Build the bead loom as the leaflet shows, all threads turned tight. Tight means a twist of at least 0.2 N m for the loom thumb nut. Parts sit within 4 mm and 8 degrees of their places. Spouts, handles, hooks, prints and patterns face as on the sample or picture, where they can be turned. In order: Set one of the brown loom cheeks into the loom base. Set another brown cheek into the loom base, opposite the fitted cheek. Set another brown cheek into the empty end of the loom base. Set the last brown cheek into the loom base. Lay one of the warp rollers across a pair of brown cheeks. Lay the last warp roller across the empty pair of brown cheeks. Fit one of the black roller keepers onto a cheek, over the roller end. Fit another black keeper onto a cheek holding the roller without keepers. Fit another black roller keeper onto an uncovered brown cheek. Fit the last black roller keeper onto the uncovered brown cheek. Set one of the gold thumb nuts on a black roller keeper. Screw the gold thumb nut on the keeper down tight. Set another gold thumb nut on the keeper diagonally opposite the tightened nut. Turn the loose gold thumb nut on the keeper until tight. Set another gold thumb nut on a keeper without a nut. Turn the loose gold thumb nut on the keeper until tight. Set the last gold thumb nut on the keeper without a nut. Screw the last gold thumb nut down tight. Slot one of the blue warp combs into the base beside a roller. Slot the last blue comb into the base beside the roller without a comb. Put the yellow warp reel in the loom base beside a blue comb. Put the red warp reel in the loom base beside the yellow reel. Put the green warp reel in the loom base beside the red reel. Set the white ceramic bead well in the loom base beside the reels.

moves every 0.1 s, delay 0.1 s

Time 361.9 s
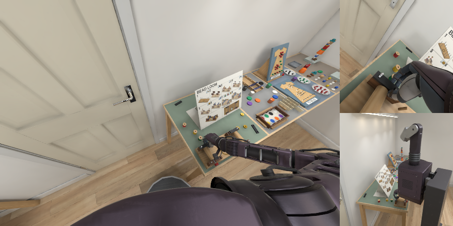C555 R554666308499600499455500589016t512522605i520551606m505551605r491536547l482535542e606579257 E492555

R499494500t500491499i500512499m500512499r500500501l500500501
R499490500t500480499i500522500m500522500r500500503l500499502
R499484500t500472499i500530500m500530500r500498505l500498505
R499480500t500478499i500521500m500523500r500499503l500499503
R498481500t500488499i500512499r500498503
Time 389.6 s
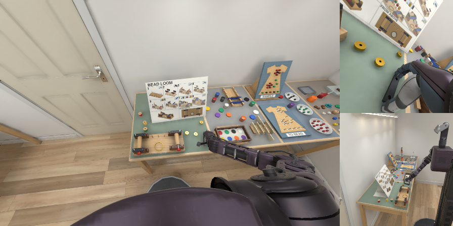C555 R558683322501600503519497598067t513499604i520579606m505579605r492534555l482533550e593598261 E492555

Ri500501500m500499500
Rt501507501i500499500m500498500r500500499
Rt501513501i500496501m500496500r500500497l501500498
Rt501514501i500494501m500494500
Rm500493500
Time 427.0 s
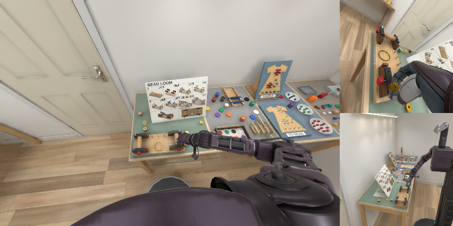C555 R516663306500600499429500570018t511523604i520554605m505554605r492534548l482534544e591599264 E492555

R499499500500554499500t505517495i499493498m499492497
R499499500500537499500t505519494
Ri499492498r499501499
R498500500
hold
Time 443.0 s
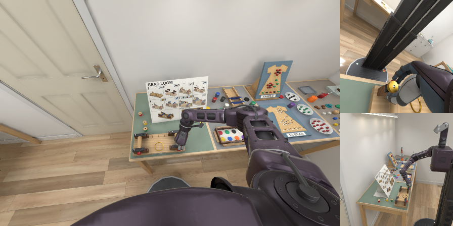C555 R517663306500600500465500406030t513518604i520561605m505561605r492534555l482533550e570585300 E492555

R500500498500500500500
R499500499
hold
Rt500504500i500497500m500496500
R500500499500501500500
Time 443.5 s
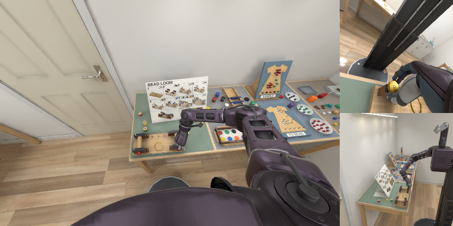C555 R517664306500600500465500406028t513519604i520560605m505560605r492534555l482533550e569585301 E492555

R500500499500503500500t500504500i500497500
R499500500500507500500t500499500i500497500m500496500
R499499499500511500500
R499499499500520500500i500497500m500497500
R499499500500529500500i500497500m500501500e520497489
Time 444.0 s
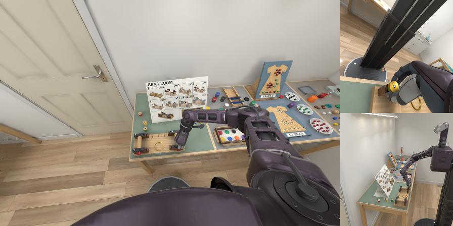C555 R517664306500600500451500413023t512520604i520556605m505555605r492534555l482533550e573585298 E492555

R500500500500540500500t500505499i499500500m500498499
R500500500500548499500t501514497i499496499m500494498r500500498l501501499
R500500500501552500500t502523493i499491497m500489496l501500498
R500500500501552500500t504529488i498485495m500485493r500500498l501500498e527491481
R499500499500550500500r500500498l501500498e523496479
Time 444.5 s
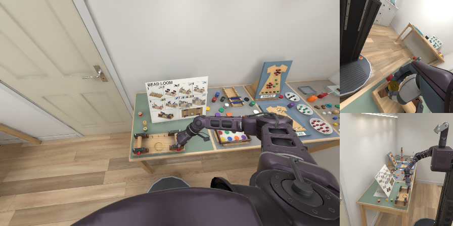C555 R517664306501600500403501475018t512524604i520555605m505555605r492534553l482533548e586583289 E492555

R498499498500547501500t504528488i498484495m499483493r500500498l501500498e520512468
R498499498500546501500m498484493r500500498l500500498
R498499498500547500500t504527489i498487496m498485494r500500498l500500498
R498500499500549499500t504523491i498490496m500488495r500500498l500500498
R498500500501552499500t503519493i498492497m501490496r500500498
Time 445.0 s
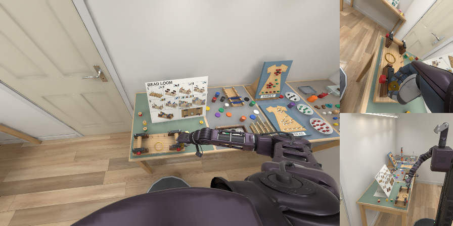C555 R516664306500600498415501553017t512524604i520554605m504554605r492534550l482533545e592593271 E492555

R499499500501554500500t503517495i499493498m501491497r500500498l500501498
R499499500501555500500t503516495i499494498m500492497r500501498
R499500500501550499500t503515496
R499500500501531499500t503514496l500501499
Rt503516495r500501499
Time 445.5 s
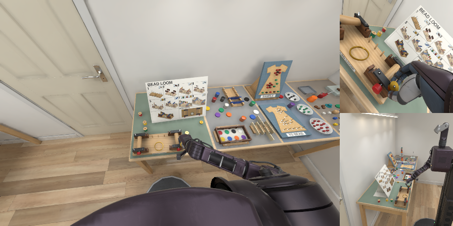C555 R517664306499600500479500598018t512523604i520554605m505554605r492535548l482534543e582611253 E492555

R499500500500503499500t504518494i498493498m500490496
Rt504520493i498492497m500489495
R499499500t504521493i498491497r499501499
Rt503519494i499492498m499490496
R499499500500495500500t501509498i499496499m500496498r500501500
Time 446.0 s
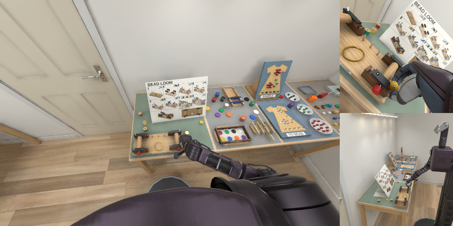C555 R517664306500600500482500598018t513523604i520554605m505554605r491536547l482535543e581611252 E492555

R499500500500489500500t500499500i500501500m500501500r501499500
R499500500500474500500t500497500i500503500m501503500
R498500499500456500500t499496500i500504500m500505500
R498500499500443500500t499496500i500504500
R500500499499440500500t499498500i500502500m500503500r500500501
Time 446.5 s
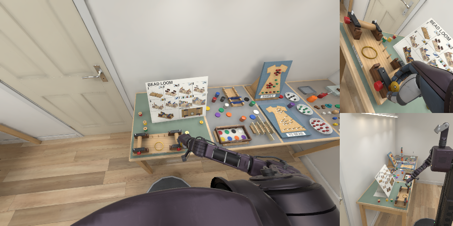C555 R516664306500600500433500574027t513519604i520559605m505558605r492535547l482535543e590600263 E492555

R501500501499444500500i500501500m500502500l500500502
R501499502500451501500i500501500m500502500r499499505l500499503
R501499502500456500500r499499504l500498505
R501500501500457500500r500499506l500499503
R499500500499456500500r500500504
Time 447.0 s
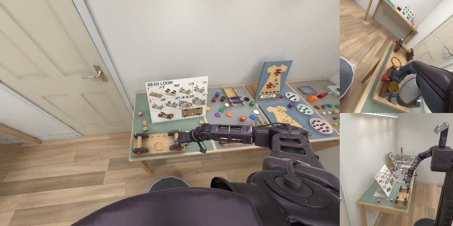C555 R517664306501600500400501498030t513518604i520560605m505561605r492534552l482533547e590584285 E492555

R498499499499453500500r500500503l500500501
R498498499500448500500l500500501
R498499499500442501500r500500501l500500501
R498499499499440500500l501500501e460503527
R499499500499446500500l501500502
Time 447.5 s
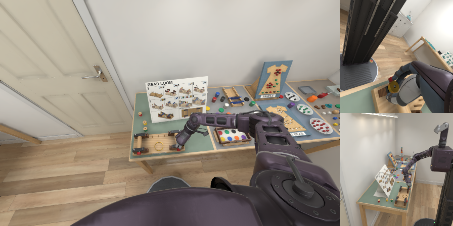C555 R516664306500600500440500420030t513518604i520560605m505561605r492534555l482533548e575585297 E492555

R499499500500467499500
R500500499
hold
hold
R499500499500500500500
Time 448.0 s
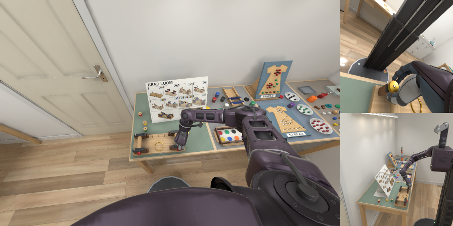C555 R517664306500600500466500406030t513518604i520560605m505561605r492534556l482533550e569585300 E492555

hold
Rt500505500i500496500m500495500
R499500499500502500500
R499500499500504500500m500495500
R499500499500508500500t500501500i500496500m500496500
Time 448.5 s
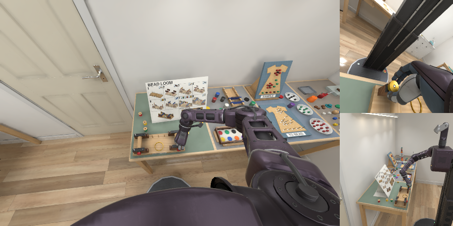C555 R517664306500600500463500407022t512522604i520557605m505556605r492534556l482533550e570586300 E492555

R499499499500513500500t500501500i500500501m500499500
R500499499501523500500t502514496i499495498m500494497r500500498l500500499
R500500499500533500500t503526490i498489496m500489495l500500498e523497487
R500500499500543500500t504531487i498486495m499487494r500500497
R500500499500550500500t505529487m499487494l501500498
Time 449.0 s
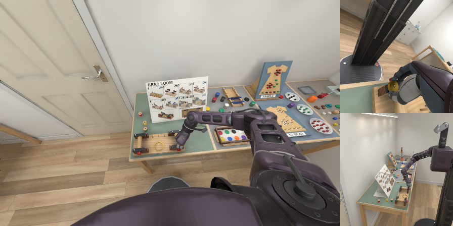C555 R517664306500600500427500432017t510525604i520555605m505554604r492534554l482533548e579585294 E492555

R500499498500553500500t506529487i498485495m500486494r500500498l501500498
R499500498500552500500t507528488r500500498
R498500498500548500500t507526489m500488495r500500498l500500498e522501476
R498499497500546501500t506524491i498487496m499489496r500500498l500500498e519515465
R498499496500546501500t506522492i498489497m499491497r500500498
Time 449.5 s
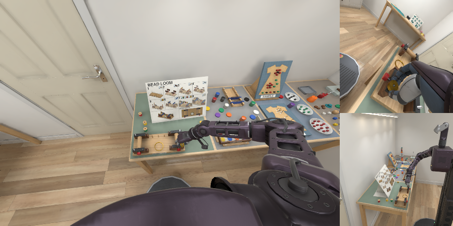C555 R517664306501600500401501511017t511524604i520555605m505553604r492534550l482533545e591586282 E492555

R498499497500548500500t506520493i498490497m500493497r500500498l500500498
R497500498500550500500t506518494i498491497m500493497r500501498
R497500499501553500500t506516495i499492498l500501499
R498499499501555500500m500495498l500501499
R498499500501555500500i499493498r499501499
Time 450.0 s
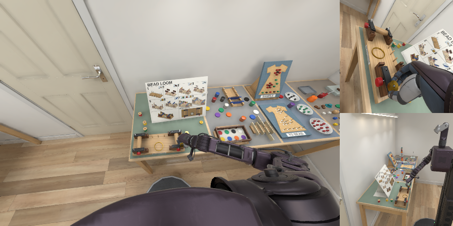C555 R516664306500600499444501583018t512524604i520555605m504553604r492534548l482534543e588603260 E492555

R498499500501545500500i499492498l500501499
R498499500501525500500t505519494m500494498
Rt505520493i498491497m500493497r500501499
hold
Ri498490497
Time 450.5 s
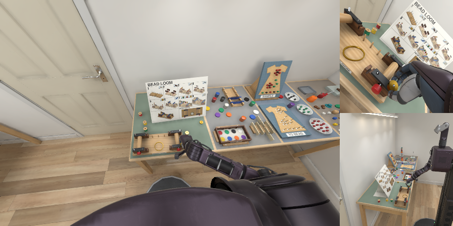C555 R517664306499600500481500598017t512524604i520556605m504553604r491536547l482535543e581612251 E492555

Rt503515496i499493498m500495498
R497500501500495499500t501505499i500497500m500498500
R497500501500486499500t500499500i500501500m500501500
R497500500500468500500t500497500i500503500m500503500
R497500500500450500500t500496500i500505500m500505500
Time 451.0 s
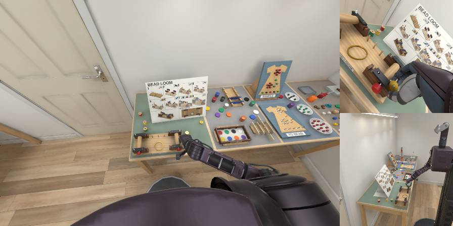C555 R516664306500600500462500592022t512521604i520557605m504555605r492536547l482535542e585608255 E492555

R498500500500441500500
R500500500499440500500i500502500
R501500500499446501500m500502500r500500501l500500501
R501499501500453501500m501502500r500498503l501498502e497461552
R501499502500457500500r500498505l500498504
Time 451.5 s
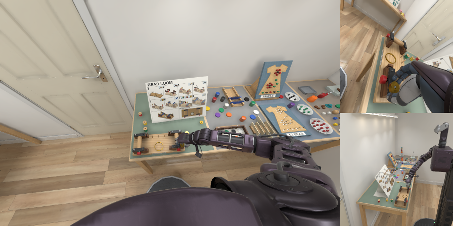C555 R516664305500600500403500523029t512518604i520560605m504559605r492535548l482535543e592588278 E492555

R501499502500457499500m501501500r500499503l500499503
R499499501500455500500r500500502l500499505
R498499499499451501500m500501500r500501503
R498499499499446501500
R498499499500441500500r500500503e463504527
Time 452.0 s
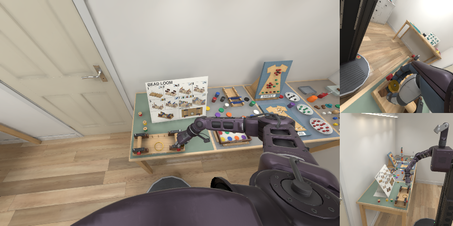C555 R517664306500600500416500446029t512518604i520560605m505561605r492535553l482532549e582584292 E492555

R498499499500439500500e458499530
R498499500500452500500
R499499500500474499500
hold
hold
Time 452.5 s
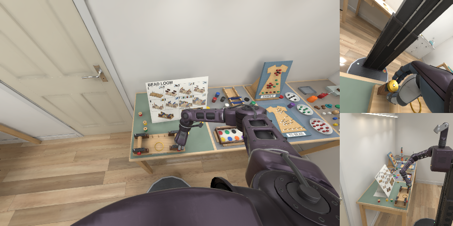C555 R517664306500600500466500406030t512518604i520560605m505561605r492534555l482532550e569584301 E492555

hold
R499500499500502500500t501505500i500495500m500496500
R498500499500504500500
R499500499500507500500t501505500i500495500m500496500
R500500499500512500500t500504500i501500500m500496500
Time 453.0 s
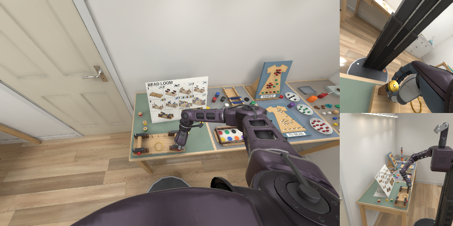C555 R517664306500600500461500408022t513522605i520557605m505557605r492534555l482532550e570585300 E492555

R500500499500521500500t500503499i500498499m500499500
R499500499500530500500t501514496i499492498m500494498r500500499l500501499e521497489
R499500499500541500500t503521492i498488496m500491496r500500498l501500498
R499500499500549500500t504521492i498489497l501501498
R499499499500552500500t504521493i498488497m500491497r500500498l501501498
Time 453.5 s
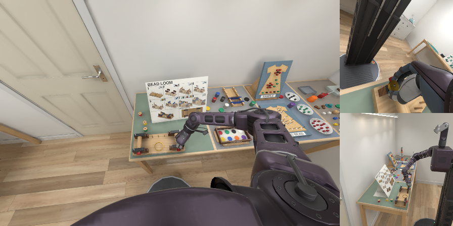C555 R517664306500600500417500444018t512525604i520555605m505555604r492534553l482533548e581583293 E492555

R499499499501552500500t504524491i498487496m499490496r500500498l501500498e526491481
R499500499500548500500t504526489i498485495m499488495r500500498l500500498e521497480
R498499498500545501500t504527489i497485495r500500498l500500498e519513468
R497499498500545501500t504523491i497487496m500490496r500500498l500500498
R498499499500547500500t504522492i498489497m500492497r500500498
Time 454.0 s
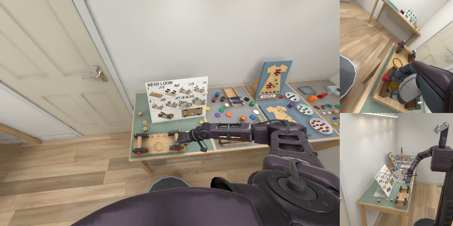C555 R516664305500600500403500523017t511524604i520554605m504554604r492534550l482533545e592587279 E492555

R498500500500549500500t505520493i498490497m501493497r500500498l500501498
R498500500501552500500t505518494i498491497r500501498
R498499500501554500500t505517495m500494498
R498499501500555499500t505516495i499492498l500501499
R499499501500550499500m500495498r499501499
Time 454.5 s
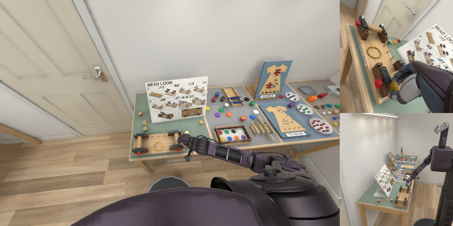C555 R516664306500600499455500589018t512523604i519555605m505554605r492535548l482535543e587605258 E492555

R499499500501532499500t504516495i499493498
R499500500
Rt503516495i499491497m500494498
Rt504518494r500501500
Rt503517495
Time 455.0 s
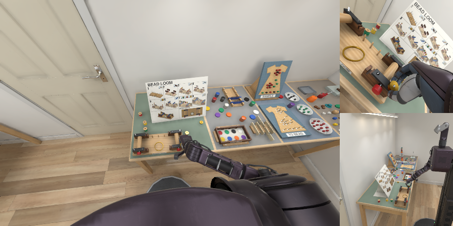C555 R517664306500600500482500598018t512524604i520555605m505555605r491536547l482535543e581611252 E492555

R498500500499496500500t501508498i499496499m500497499
R498500500499490500500t500499500i499501500m500501500r500499500
R499500500500476500500t500497500i499503500m500503500
R498500500500461500500t500496500i500505500m500505500
R499500500500452500500t500496500i500505500m500504500
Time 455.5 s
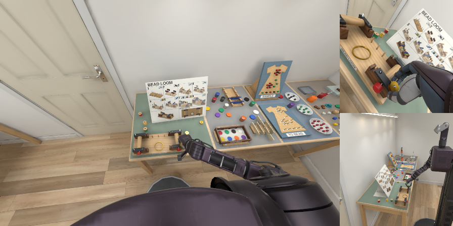C555 R516664306500600500453500588024t512520604i520558605m505558605r491535547l482535542e587605258 E492555

R500500500499449500500m500502500
R500500500499450500500m500501500r500500501l500500501
R500500500500451500500r500500503l500499503
R500500500500453500500m500501500r500499503l501498505
R501499501500456500500r500499506l500499503
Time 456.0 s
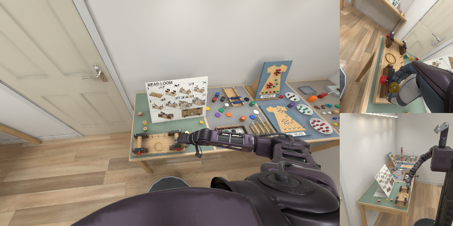C555 R516664305500600500403500522030t512518604i520561605m505560605r491535550l482534545e592588279 E492555

R501499502499457500500r500499504l501498503
R500500501499454500500r500500504l501499502
R498499499499450500500r500500502l501499502
R498499499500448501500
R498499499500454500500r500500501l500500501
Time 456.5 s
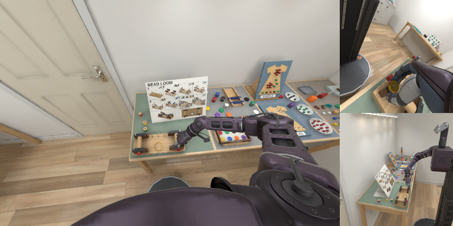C555 R517664306500600500416500445030t512518604i520561605m505561605r492534555l482532549e582584293 E492555

R499499499500472500500
R499499499
hold
hold
hold
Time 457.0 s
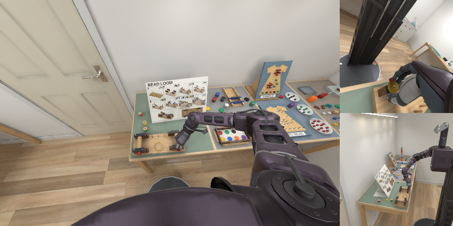C555 R517664306500600500432500426030t512518604i520561605m505561605r492534555l482532550e577585296 E492555

R499500500500501500500t500503500i500498500m500498500
R499500500500503500500t500505500i500495500m500495500e501497501
R499500499500507500500i500495500
R499500499500512500500t500505500i500495500m500495500
R500500499500521500500t501500500i500499500m501500500
R500500499500530500500t502511497i499495498m500496498r500500499
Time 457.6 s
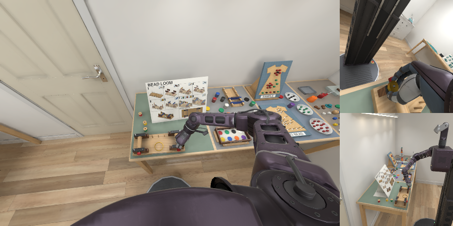C555 R516664306500600500424500435021t512522605i520556606m505555605r492534555l482532550e580584294 E492555

R499500499500539500500t503521493i499490497m500491496r500500497l500500498
R499500499500545499500t504529488i498485495m499486494l501500498
R499499499500547500500t504525490i498487496m499489495e522500477
R498499498500547501500t504527489i498486495m499488495r500500498l501501498e520516464
R498499498500548501500t504523491i498488496m500490496r500500498e516530451
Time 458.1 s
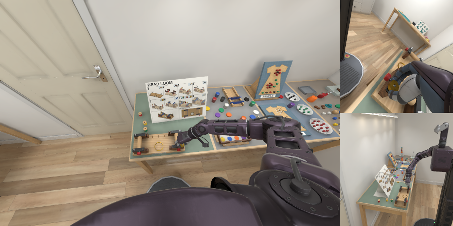C555 R517664306501600500400501501018t512524604i520555605m505554604r492534553l483532548e591586282 E492555

R498499499500549500500t504526490i498487496m500490496r500500498l500500498
R498499499500551499500t505524490i498489496r500500498l500500498
R498499500501553500500t504522491m500491496r500500498
R498499501501555500500t505520493i499491497m500492497r500500498l500501498
R499499501501556500500r500501498
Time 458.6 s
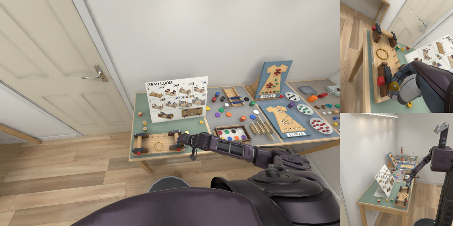C555 R516664306500600499435500576018t511524604i520554605m505554604r492534550l482533545e588604258 E492555

R499499500500547499500t505520493
R499499500500526499500l500501499
R499499500500509499500
Rr500501499
hold
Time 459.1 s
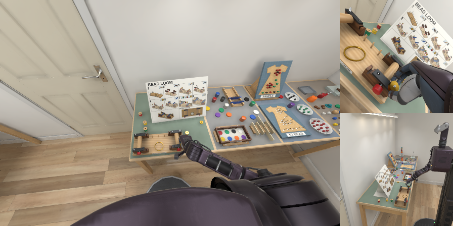C555 R517664306500600500481500598018t511524604i521555605m505555605r492535548l482535543e580613249 E492555

hold
hold
R499499501
R499498502
hold
hold
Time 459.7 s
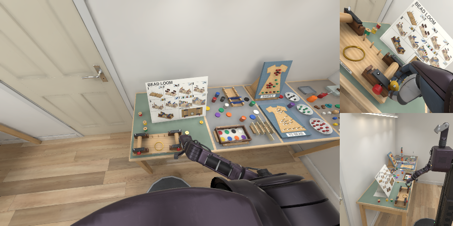C555 R517664306500600500481500598018t511524604i521555605m505555605r492536547l482535543e580613249 E492555

hold
hold
R499498499500497500500t503512497i499494498m500495498
R499498499500494500500t500501500i500499500m500499500
R499497500500488500500t500498500i500502500m500502500
R499497500500481500500t500497500i500504500m500504500
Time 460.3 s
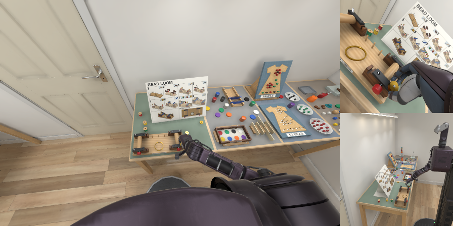C555 R517664306500600500473500596021t512522604i521556605m505556605r492536547l482535543e582611251 E492555

R499499500500469500500t500497500i500505500m500505500
R499501499500458500500i500503500m500503500
R500501500499452500500t500498500r500500501l500500501
R500500500499451500500t501498500i499501500m500501500r500499503l500499503
R500499500499452500500l501498504
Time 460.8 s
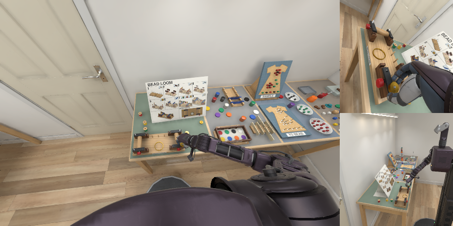C555 R516663306501600500418501557028t512518604i521560605m505560605r492535548l482534544e592597267 E492555

R500499500499453500500r500499505l500499504
R501500501500454500500e492467548
R501500501500454500500r500499504l500500503
R500500501500453500500m501500500
R498499499499452501500
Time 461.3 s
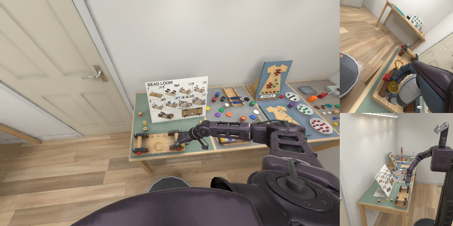C555 R517663306501600501402501480030t512518604i520560605m505561605r492533554l482533549e588584287 E492555

R498498499499464501500l500500501
R498498499499482501500
hold
hold
hold
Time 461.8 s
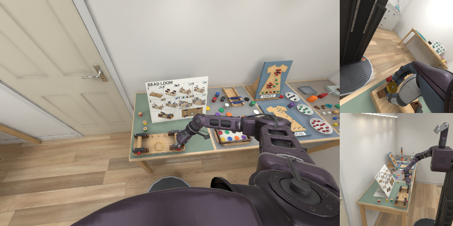C555 R516663306499600500413499450030t512518604i520560605m506561605r492533555l482533550e583585291 E492555

hold
hold
R500501499
hold
R500501499
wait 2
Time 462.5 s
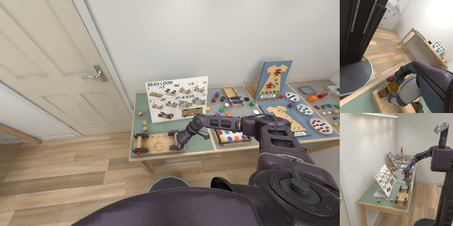C555 R517663306500600500413499450030t512518604i520560605m506561605r492533555l482533550e583586290 E492555

Rt500502500i500499500m500498500
R499499500t500505500i500496500m500495500
hold
Rt500504500i500496500m500495500
R499500500t500501500i500496500m499500500
Rt500499500i500496500
Rt500501500i500501500m500499500
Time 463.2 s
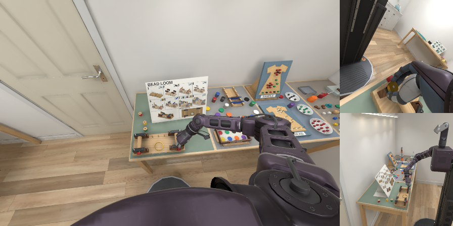C555 R517663306500600500413499450022t513521604i520555605m505557605r492533555l482533550e583586291 E492555

Rt501513497i499496499m500493498l500500499
Rt502522493i499491497m500489496r500500498l501500498
Rt502519494
Rt502521493i499489497m500489496r500500497l501500498
R499500499500501499500t501520493l500500498
R499501499500502499500i498490497r500500498l500500498
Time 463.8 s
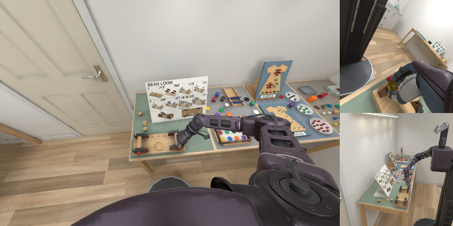C555 R517663306500600500413499450018t513524604i521555605m505555605r492533552l483533548e583586290 E492555

R500501499500503500500r500500498l500500498
R500502499501504500500
R500503499501505500500t502524491i498489496m499489495r499500498l500501498
R499503499500506500500t503526489i498487495m499487494r499501498
R499503500500511500500t504529487i498486495m499486493l500501498
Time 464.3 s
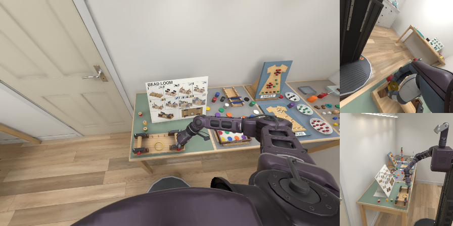C555 R517664306500600500410500456017t512524604i520554605m505554605r492533550l482534545e584586290 E492555

R499503500500518500500r500501499
R499503500500524500500r500501499l500501499
R499503500500526499500
R499503500500525500500
R499502500500521500500e507498493
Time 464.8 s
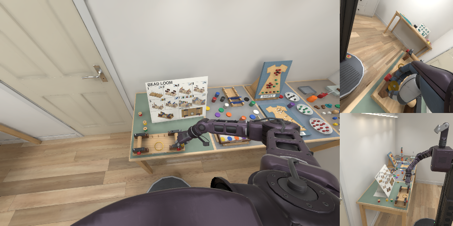C555 R517664307500600500401500489016t511524604i521553604m505554604r492535548l482535543e589585285 E492555

R499502500500518500500t507529487r500501499
R499502500500517500500
R499502500500517500500
R499503500500517500500
R499503500500517500500
